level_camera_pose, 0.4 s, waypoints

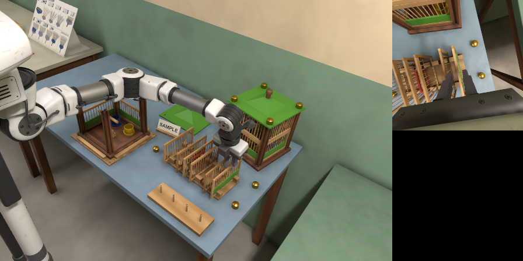R 173 749 776, 17 97 20, 74 1 -68, 24. Base. Camera 889, 4 63 78, 100 -7 0
R543687444517597520574501432024 B500500500

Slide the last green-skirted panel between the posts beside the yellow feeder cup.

R543698444517597519574500432024
